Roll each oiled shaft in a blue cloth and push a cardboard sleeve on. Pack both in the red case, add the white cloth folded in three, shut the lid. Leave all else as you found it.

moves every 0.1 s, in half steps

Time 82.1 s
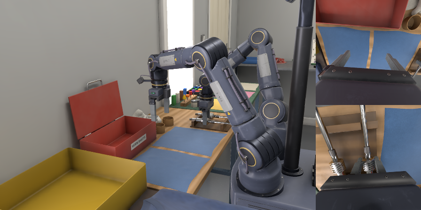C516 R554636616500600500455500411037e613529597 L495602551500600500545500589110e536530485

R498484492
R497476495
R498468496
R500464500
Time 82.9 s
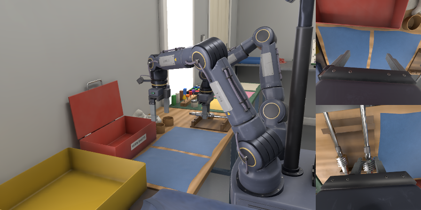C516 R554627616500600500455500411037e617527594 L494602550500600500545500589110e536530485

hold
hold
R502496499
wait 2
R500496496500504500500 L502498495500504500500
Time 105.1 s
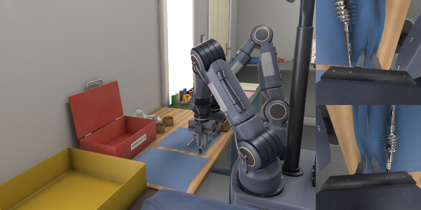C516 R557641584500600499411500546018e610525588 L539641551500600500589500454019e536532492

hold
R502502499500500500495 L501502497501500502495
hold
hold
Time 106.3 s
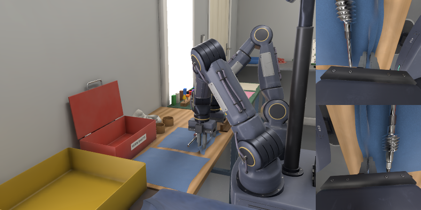C516 R557641584500600499411501546004e610525588 L539641551500600500589500455011e536532492

R501502497
R502502499500500500495 L501502497500500500494
hold
L502504499500500500495
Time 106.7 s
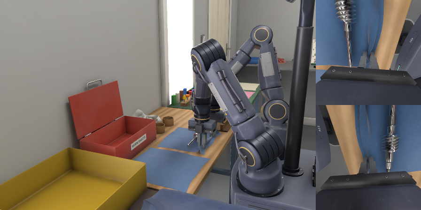C516 R557641584500600499411500546006e610525588 L539641551500600500589500455009e536532492

hold
hold
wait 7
R502500499 L499502498
R500496500 L499498498
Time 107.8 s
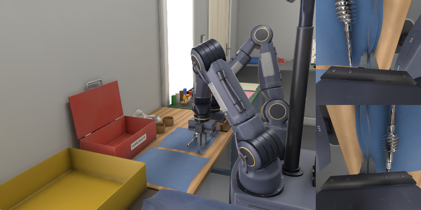C516 R557641584500600499411501546002e610525588 L539641551500600500589500455007e536532492

R497490499 L500494500
R497484499 L498488501
R496480500 L498482501
R494478501 L496478502
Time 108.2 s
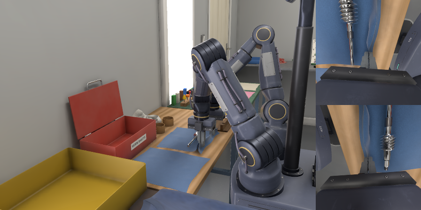C516 R556638584500600499411501546002e612525588 L539638552500600500589500455002e536531491

R492478502 L495478503
R492480502 L493480504
R493480504 L493482504
R491480505 L490482503
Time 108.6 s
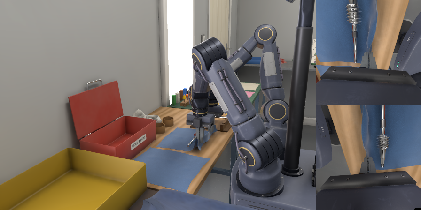C516 R554634585500600499411500546002e614524587 L537634553500600500589500455002e536531489

R489482506 L488482504
R487484505 L487482505
R487488505 L488486506
R487490505 L488488506
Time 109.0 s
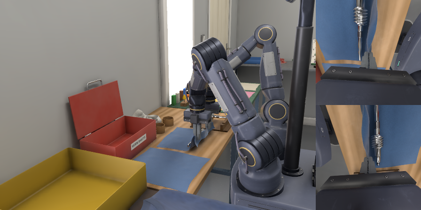C516 R551631587500600499411500546002e614524587 L534631554500600500589500455002e536531488

R486492507 L487492505
R486492507 L484492508
R484492508 L482494509
R482494509 L481496507
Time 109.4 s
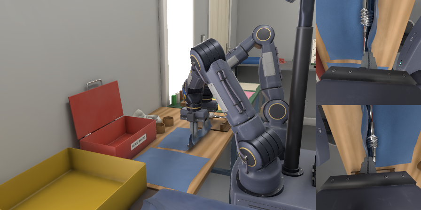C516 R548630589500600499411500546002e612525588 L531630556500600500589500455002e535531488

R480498508 L481498507
R480500508 L480498508
R482500509 L481498510
R484500508 L484500508
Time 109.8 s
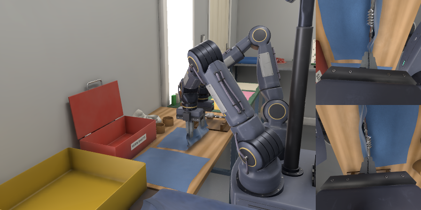C516 R544630591500600499411501546002e608526589 L526630558500600500589500455002e533533490

R489500506 L489500506
R493498504 L494500501
hold
hold
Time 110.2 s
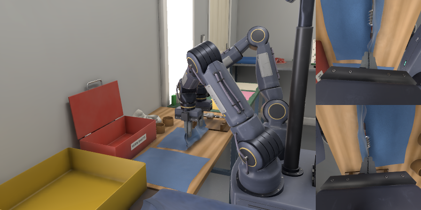C516 R542630592500600499411501546002e606526589 L525630559500600500589500455002e532533491

hold
hold
hold
hold
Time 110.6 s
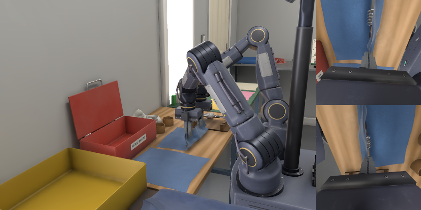C516 R542630592500600499411500546002e606526589 L525630559500600500589500455002e532533491

hold
hold
R499500498 L500500500
R497500499 L498500501
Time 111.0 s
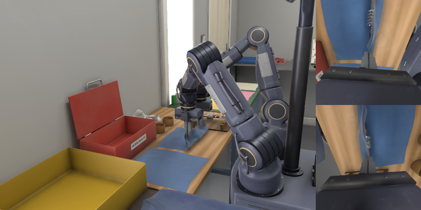C516 R542630592500600499411500546002e606526589 L525630559500600500589500455002e532533491

R496500500 L494502501
R495502503 L492504502
R493504504 L492504502
R491504505 L493504504
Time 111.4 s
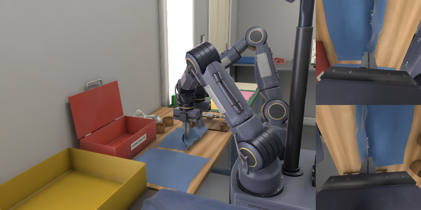C516 R541631592500600499411501546002e605526590 L523631560500600500589500455002e532534491

R490502503 L492504502
R492502502 L492504502
R494500501 L496502502
R498500501 L498502501
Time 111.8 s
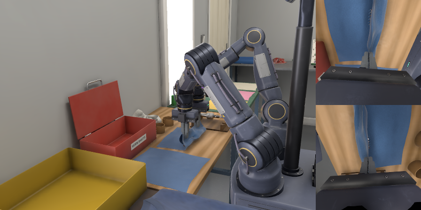C516 R539631593500600499411501546002e603527590 L522632561500600500589500455002e531535492

R500500500 L500500500
hold
hold
hold
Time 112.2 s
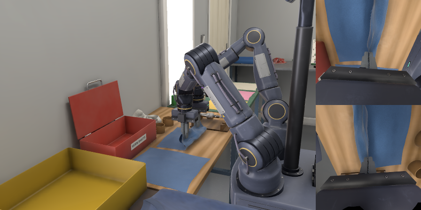C516 R539631593500600499411501546002e603527590 L521632561500600500589500455002e531535493

hold
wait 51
R500498500502500499510 L499498498500500500507
R497498499502500499507 L497498499
R497498499500500500514 L498500501500500500514
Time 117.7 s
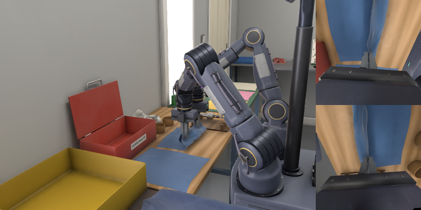C516 R538631594501600500411501546011e602527590 L521632561500600500589500455002e531535493

R497498499 L498500501
R496498502501500502513 L496498502500500500522
R496498502 L496498500
R495498503500500500509 L496498502500500500507
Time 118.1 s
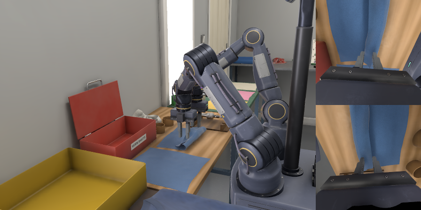C516 R537631594500600500411500546030e602527590 L520632561500600500589499455030e530536493

R494498501 L495496503
R490496503500500500507 L491494505501500502507
R488494506 L487494505
R484492508500500500506 L485492506500500500506
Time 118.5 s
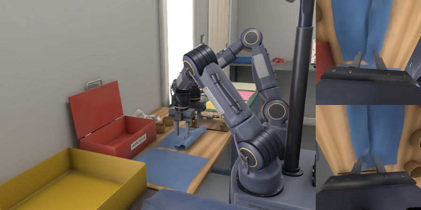C516 R535630595500600500411500546043e600528590 L518631562500600500589500455044e530536494

R484492508 L483490507
R483490507500500500505 L485488506500500500505
R487486505 L487486505
R489482501 L489482501
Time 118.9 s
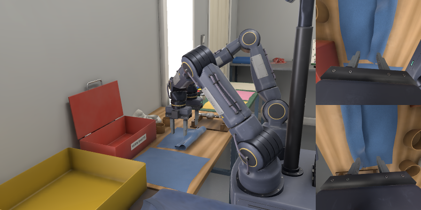C516 R531628597500600499411501546049e598529591 L514628564500600499589500455049e529537494

R493478499 L492478497
R495476496 L495476494
R497476495 L496476493
R499480494 L499480494
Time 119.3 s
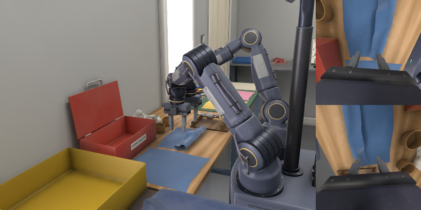C516 R530624597500600499411500546049e599528590 L513624563500600500589500455049e529536492

R498486496 L499486494
L500492496
R501496497
hold
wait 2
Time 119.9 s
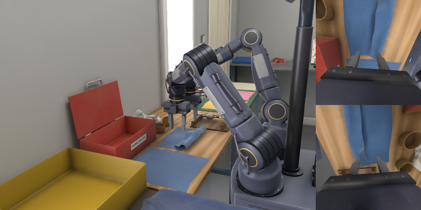C516 R530622596500600499411500546049e599528590 L513622563500600500589500455049e530535491

R504500495502500504500 L504500498500500500503
R506502490503500505503 L506502495500500500508
R508504485505500509500 L511504490
R509508479506500512500 L514506488502500499515
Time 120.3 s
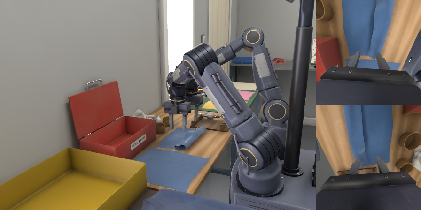C516 R531623595497600501411496546049e602527589 L514623562500600500589500455057e530535491

R513508473508500516500 L516510487
R515510468509500518505 L518512486500500500508
R515510465510500519500 L520512483
R515510465510500519500 L520512483500500500507
